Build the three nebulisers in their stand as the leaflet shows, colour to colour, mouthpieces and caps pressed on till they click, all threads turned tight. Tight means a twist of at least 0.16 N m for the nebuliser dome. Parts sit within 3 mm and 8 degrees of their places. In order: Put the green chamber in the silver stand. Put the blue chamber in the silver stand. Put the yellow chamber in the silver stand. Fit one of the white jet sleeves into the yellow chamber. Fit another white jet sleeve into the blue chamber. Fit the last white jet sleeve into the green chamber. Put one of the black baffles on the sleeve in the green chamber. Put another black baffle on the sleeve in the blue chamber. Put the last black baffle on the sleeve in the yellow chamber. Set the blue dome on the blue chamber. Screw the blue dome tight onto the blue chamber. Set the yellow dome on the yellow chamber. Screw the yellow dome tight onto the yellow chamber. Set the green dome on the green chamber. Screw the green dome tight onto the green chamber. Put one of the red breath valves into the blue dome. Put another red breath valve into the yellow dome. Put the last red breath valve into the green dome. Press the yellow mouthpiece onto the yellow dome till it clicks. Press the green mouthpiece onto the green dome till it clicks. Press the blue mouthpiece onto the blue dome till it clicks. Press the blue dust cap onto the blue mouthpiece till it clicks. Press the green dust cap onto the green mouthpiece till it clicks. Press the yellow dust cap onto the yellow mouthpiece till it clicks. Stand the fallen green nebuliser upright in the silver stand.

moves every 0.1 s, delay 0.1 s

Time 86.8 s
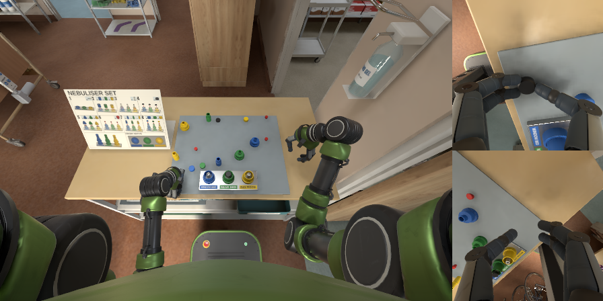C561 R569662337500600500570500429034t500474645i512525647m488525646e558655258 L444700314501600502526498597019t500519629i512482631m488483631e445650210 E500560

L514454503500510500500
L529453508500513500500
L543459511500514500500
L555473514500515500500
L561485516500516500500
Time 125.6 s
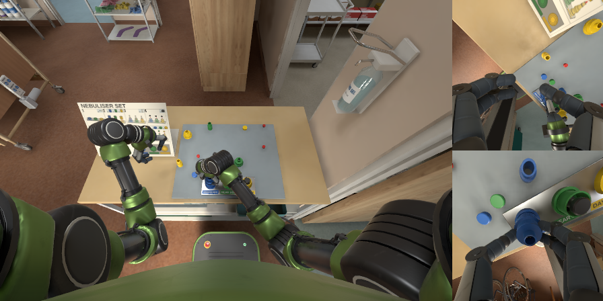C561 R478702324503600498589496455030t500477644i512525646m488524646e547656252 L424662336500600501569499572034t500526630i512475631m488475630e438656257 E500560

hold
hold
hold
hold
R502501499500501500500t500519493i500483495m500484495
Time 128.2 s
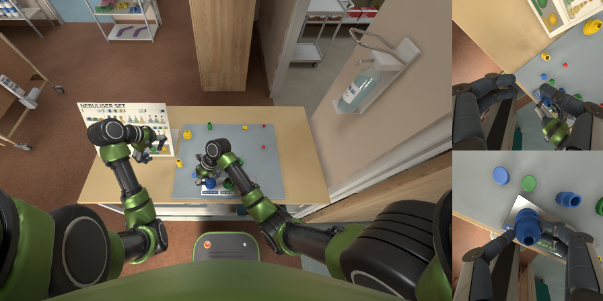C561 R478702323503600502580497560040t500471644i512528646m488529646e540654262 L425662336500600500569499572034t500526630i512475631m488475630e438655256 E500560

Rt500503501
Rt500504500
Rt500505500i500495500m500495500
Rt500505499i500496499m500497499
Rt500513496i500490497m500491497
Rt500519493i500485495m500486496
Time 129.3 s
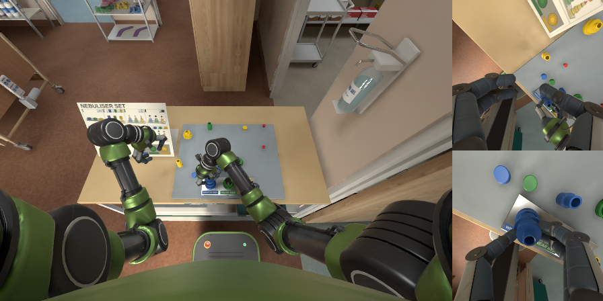C561 R478702323503600501579497561031t500476644i512524646m488524646e540654263 L424662336500600501569499572034t500526630i512475631m488475630e438656257 E500560

R501505500500536500500t500521492i500481494m500483494
R501505500500551500500t500523491i500479493m500481494
R501505500500558501500t500525490i500478492m500480493
R502505500500561501500
R502505499500561501500
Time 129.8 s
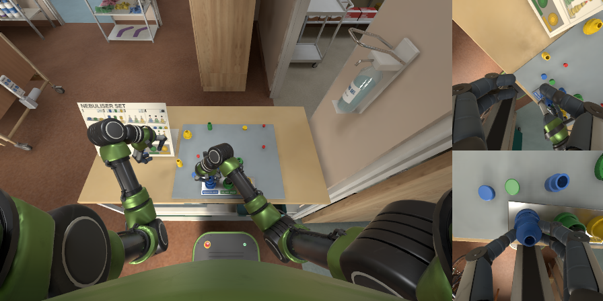C561 R478702324504600500599496511030t500476644i512524646m488524646e543655258 L424662336500600501569499572034t500526630i512475631m488475630e438656257 E500560

R502505500501562501500i500479493
R502504500501559501500t500519493i500484495m500485495
R502501499501543501500t500506498i500494499m500495499
R501498499t500499500i500501500m500501500
R501498499t500498500i500502500m500502500
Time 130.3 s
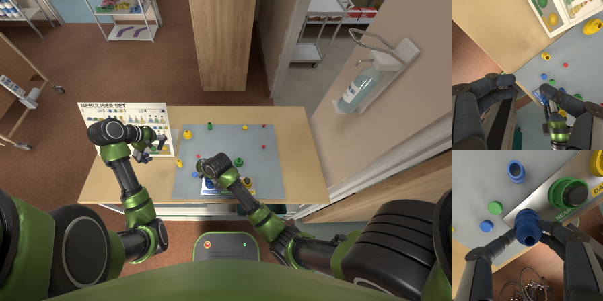C561 R478702324503600498581497441032t500475644i512524646m488524646e547656251 L424662336500600501569499572034t500526630i512475631m488475630e438655257 E500560

R501498499t500497500i500504500m500503500
Rt500497500i500504500m500504500
Rt500493500i500506500m500506500
hold
Rt500496501
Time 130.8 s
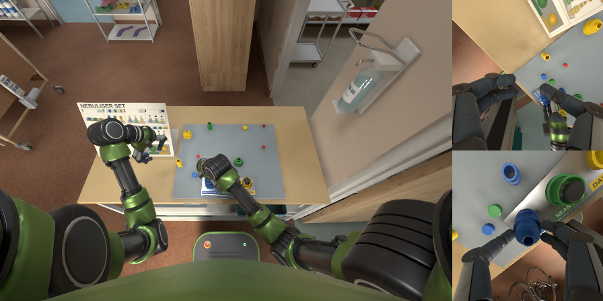C561 R478702324502600498578497437043t500469645i512530646m488530646e547656250 L424662336500600501569499572034t500526630i512475631m488475630e438655257 E500560

hold
R501499499500498500500
R500499499500482500500
R500499499500464500500
R500499499500449500500
R500499499500442501500
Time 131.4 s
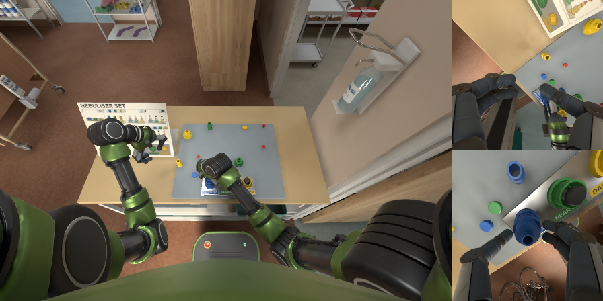C561 R478702324503600498586496449048t500467646i512532646m488532646e547656251 L424662336500600501569499572034t500526630i512475631m488475630e437655257 E500560

R500499499500440501500
R499499499500439501500
R500499499500439501500t500506499i500496500m500496500
R500500499500442501500t500502500i500499500m500499500
R500500499499457501500t500509498i500494499m500494499
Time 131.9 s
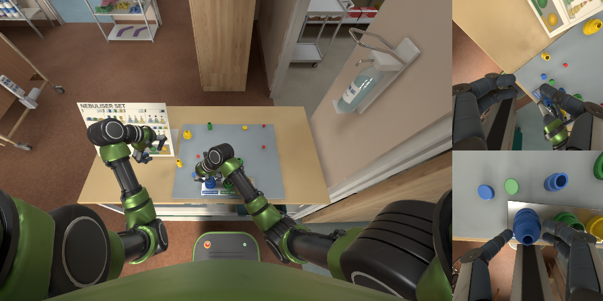C561 R478702323504600501596496527047t500468645i512532646m488531646e543655258 L424662336500600501569499572034t500526630i512475631m488475630e437655257 E500560

Rt500498500i500501500m500501500
R500499499i500501500
Rt500502501i500497501m500498501
Rt500504501m500496501
hold
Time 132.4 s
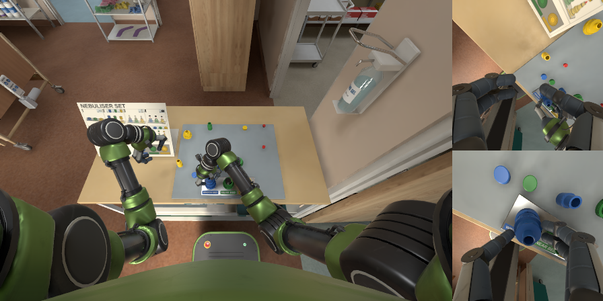C561 R478702323503600501579497561043t500470645i512530646m488530646e540654263 L424662336500600501569499572034t500526630i512475631m488475630e438655256 E500560

Rt500505500i500495500m500495500
Rt500501500i500499500m500499500
R501500499t500511497i500492498m500493498
Rt500520492i500484495m500485495
Rt500527488i500479492m500479493
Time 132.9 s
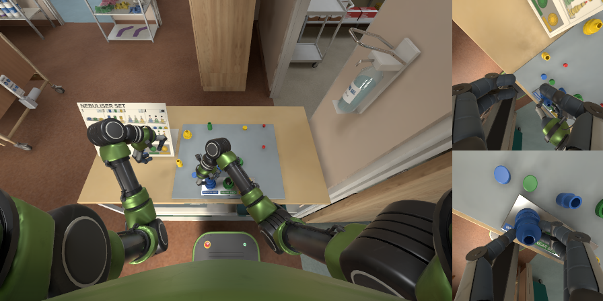C561 R478702323503600501579497561033t500475645i512525647m488525647e540654263 L424662336500600500569499572034t500526630i512475631m488475630e438655256 E500560

Rt500525489i500479492
Ri500477492m500478493
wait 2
R501504499t500533483i500470488m500471488
R501509499t500534482i500468487m500469487
R501513499
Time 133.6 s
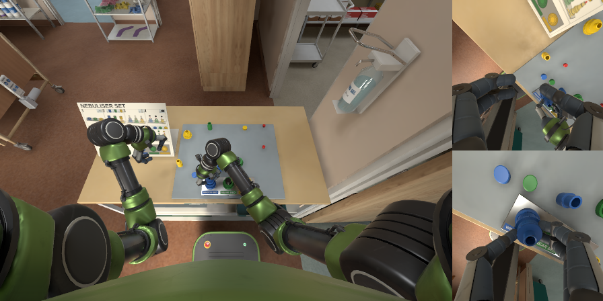C561 R478702323503600501579497561030t500478644i512525646m488525646e540654263 L424662336500600501569499572034t500526630i512475631m488475630e438655256 E500560

R501515499500503500500t500535481i500468486
R502515499500518500500t500536480i500468487
R502515500499536500500m500469487
R502515500499551501500i500468487
R502515500499558501500
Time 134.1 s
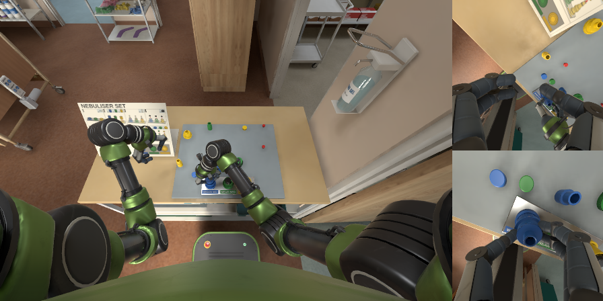C561 R477703325503600502588496548030t500478644i512525646m488524646e540654262 L424662337500600501569499572034t500526630i512475631m488475630e437656258 E500560

R503515500499561501500
R503515499500561501500
R503515499500561502500
R503514499500558502500
R503514499500543502500
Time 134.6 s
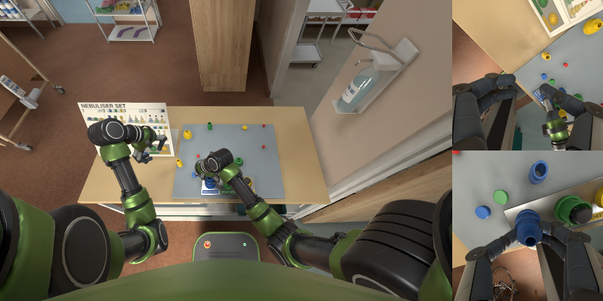C561 R477703325504600499595496470030t500478643i512525646m488525645e545656254 L424662337500600501569499572034t500526630i512475631m488475630e437656258 E500560

hold
R502514498500512501500
R500500501500497500500
hold
hold
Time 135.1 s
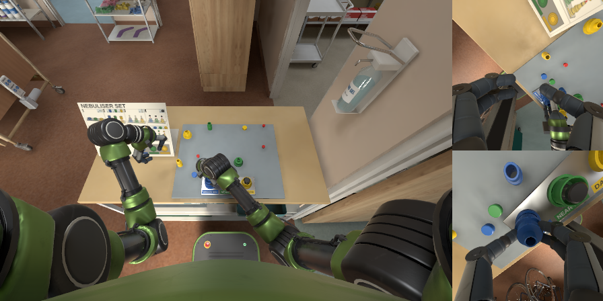C561 R477703325503600498579496439029t500478643i512525645m488524645e546656252 L424662337500600501569499572034t500526630i512475631m488475630e437656258 E500560

hold
R501501500
Lt500501501i500499501m500499502
Lt500509508i500492507m500492508
Lt500525516i500476516m500476516
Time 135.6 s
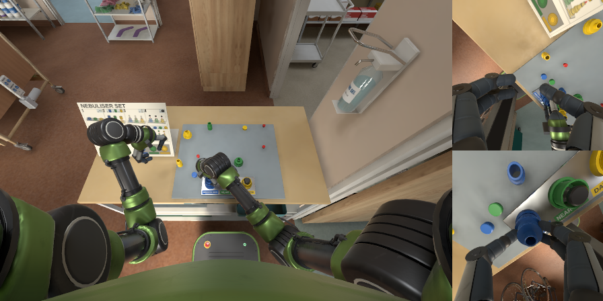C561 R477702325504600498582496442030t500478643i512525646m488525645e546656251 L424662336500600501569499572035t500526630i512475631m488475630e437655257 E500560

Lt500536515i500463515m500463515
Lt500536509i500461508m500461508
hold
Lt500515499i500486499m500486499
hold
